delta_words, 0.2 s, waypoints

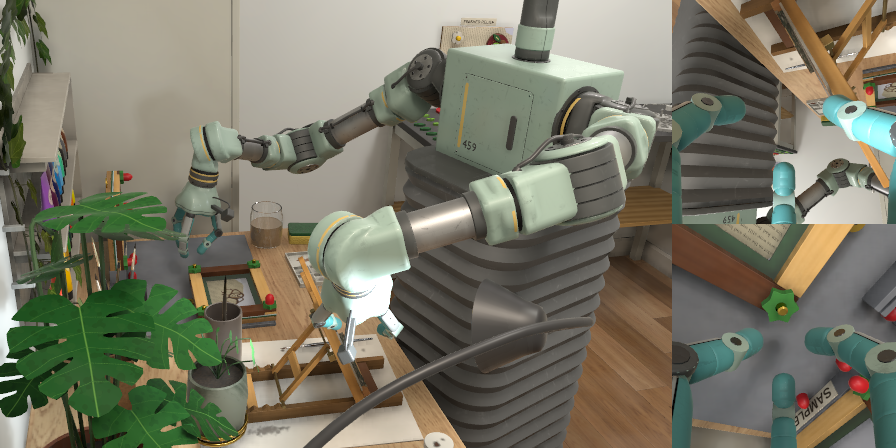R -274 680 1323, -19 98 -7, -92 -20 -35, 34, tips 0 -25 146, 22 13 147, -22 12 147. L 69 528 851, 13 75 65, -91 36 -22, 61, tips 0 39 147, 33 -19 146, -33 -19 146. Base. Camera 763, 3 42 91, 100 -6 0

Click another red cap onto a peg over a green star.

R left 52 down 2 away 40 tipnear 1 cw 3 tipleft 4 open 1t500500500i500500500m500500500 L right 0 open 1t500500500i500500500m500499500 B500500500
